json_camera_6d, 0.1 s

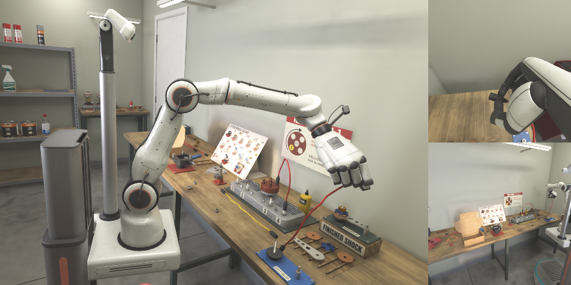R 451 139 859, 43 86 29, 9 28 -95, 2, tips 25 50 154, 26 81 156, 9 64 89, -14 61 79, -31 59 72. Base. Camera 681, 8 -96 -27
{"arm": {"position": [0.451, 0.139, 0.859], "rotation": [0.899, -0.435, -0.039, 0.094, 0.282, -0.955], "gripper": 0.002, "thumb": [0.025, 0.050, 0.154], "index": [0.026, 0.081, 0.156], "middle": [0.009, 0.064, 0.089], "ring": [-0.014, 0.061, 0.079], "little": [-0.031, 0.059, 0.072]}, "base": [0.000, 0.000, 0.000]}

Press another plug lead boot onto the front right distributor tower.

{"arm": {"position": [0.455, 0.113, 0.864], "rotation": [0.869, -0.486, 0.094, 0.235, 0.237, -0.943], "gripper": 0.000, "thumb": [0.027, 0.067, 0.146], "index": [0.029, 0.063, 0.146], "middle": [0.009, 0.064, 0.089], "ring": [-0.015, 0.060, 0.079], "little": [-0.031, 0.059, 0.072]}, "base": [0.000, 0.000, 0.000]}
